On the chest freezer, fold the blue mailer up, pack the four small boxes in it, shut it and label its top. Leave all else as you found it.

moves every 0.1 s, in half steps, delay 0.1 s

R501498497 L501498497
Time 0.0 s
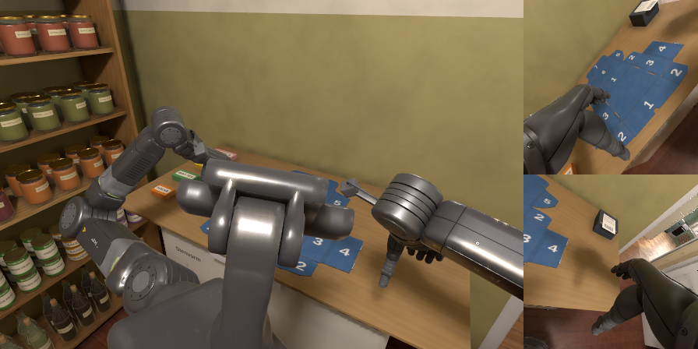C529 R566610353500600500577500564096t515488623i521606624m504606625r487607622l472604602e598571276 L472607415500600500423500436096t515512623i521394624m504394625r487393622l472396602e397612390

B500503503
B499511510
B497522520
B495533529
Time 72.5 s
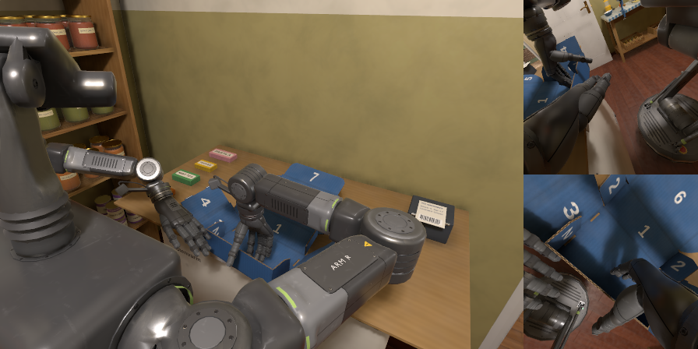C529 R488641389473585455545552573096t515488623i521602626m504606625r488607622l472603603e552586342 L440645401495596473414510551029t555396574i527357597m505347602r482358601l461376584e350584420

Ll496500499
Rm499513499
Ll495500499
hold
Ll495500499
Rt503514502
Rt504525504 Ll496500499
Rt504531504 Ll496500500
Rt503528501 Ll496500500
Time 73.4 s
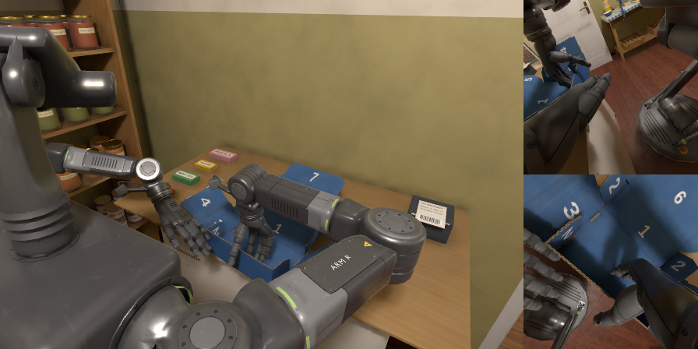C529 R488641389473585456545552573084t517505626i521602625m504606625r488607622l472603603e552586342 L440645401495596473414510551029t555396574i527357597m505347602r482357601l460377585e350584420

Rt503527498 Ll496500499
Rt502520498 Ll496500499
Rt501512498
Rt501512498
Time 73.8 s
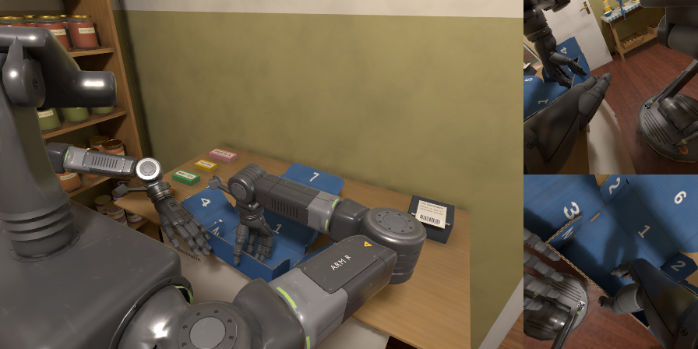C529 R487641389473585455545552573057t520533626i521602625m504607625r488607622l472603603e552586342 L440645401495596473415510551029t555396574i527357597m505347602r482357601l460378585e350584420

Rt501515496m500512499
Rt500514496
Rt499511497
Rt498508497
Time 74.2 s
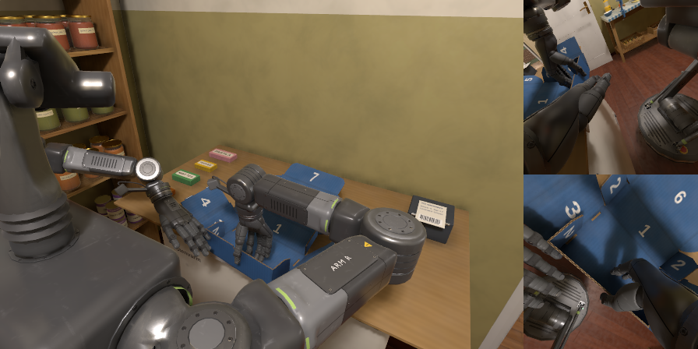C529 R487641388474586456545552573051t521539625i521602625m504609624r488607622l472603603e552586342 L440645401495596473414510551029t555396574i527357597m505347602r482357601l459377585e350584420

Rt497505498 Ll498499499
L504500510
R504530495 L492500514
R506528499 L477500519l497499498
R508528502 L456502528
R511528503 L443502538502498499500l499500499
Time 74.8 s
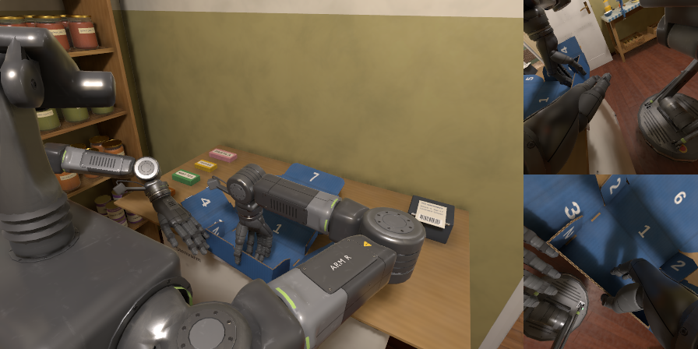C529 R487641389474586456545551573052t519537624i521602625m503608625r488607622l472603603e551586343 L438645402495596473414510551029t555396574i527357597m505347602r482357600l459376585e348584419

R512528504 L434500560506502494500l501501501
R513528506i500501500 L432498580510508486500l503501502e454498465
R514526508 L432500595513510483500e462494469
R515526509 L433500601514510482500
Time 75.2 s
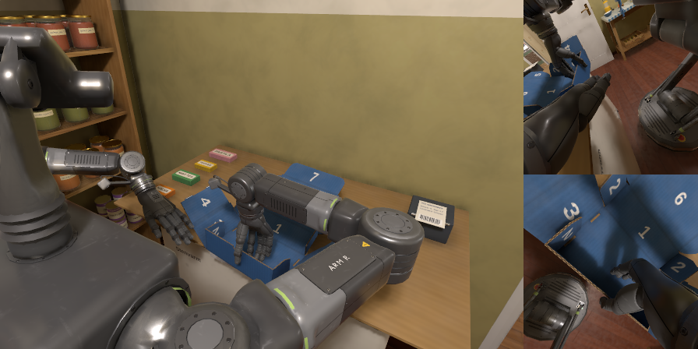C529 R488641390474585455545552573057t518531626i521602626m503604626r488607622l472603603e551586343 L425645413499597477415512552029t555396574i527357597m505347602r482357600l458377584e338584412

R516526511 L439500599512508485500
R515526509 L452496593506504491500
R515526509 L476490583493494500500l500500499
R514526508 L505484572480482510500
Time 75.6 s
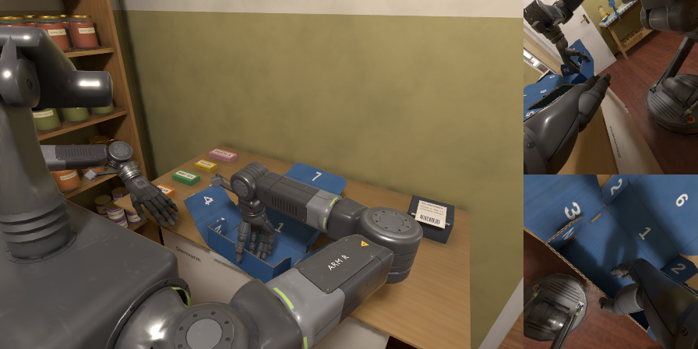C529 R489642392474585455545552573058t519530626i521603625m503603626r488607622l472603603e551587343 L412644432509598484420517557029t555396574i527357597m505347602r482357600l460377585e335584409

R513526506 L532480563466470521500l500500499
L549478556454464529500
L556476555449460532500e584494551
L557476554449460532500l500500501e584500544
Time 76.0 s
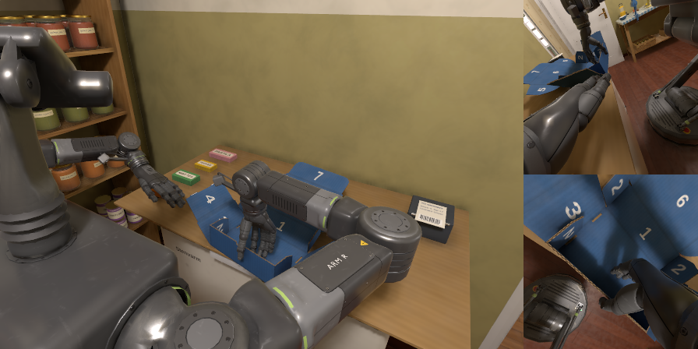C529 R490642393474585455545552573058t519530626i521603625m502603626r488607622l472603603e551587343 L414641442505595469412518543029t555396574i527357597m505347602r482357600l460377585e346585417

L556476552452458532500e580518537
L555480550451458531500e577536529
L553480552449458532500e584536525
L550482549451460531500e586532521
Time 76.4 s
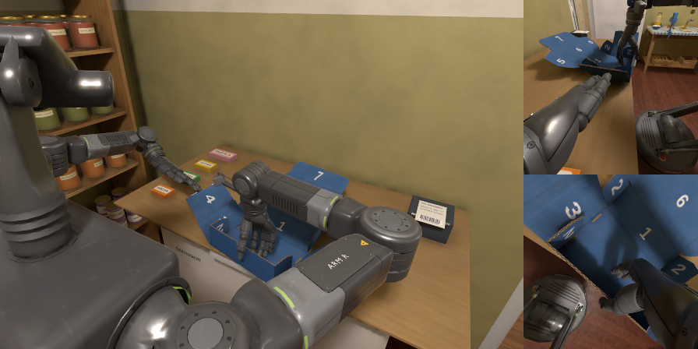C529 R490642393474585455545552573058t519530626i521603625m502603626r488607622l472603603e551586343 L426635452499577436400506508029t555396574i527357597m505347602r482357600l460377585e362588425

L544484541459468525500
L532488529469476519500
L520494516483486511500r500499499
hold
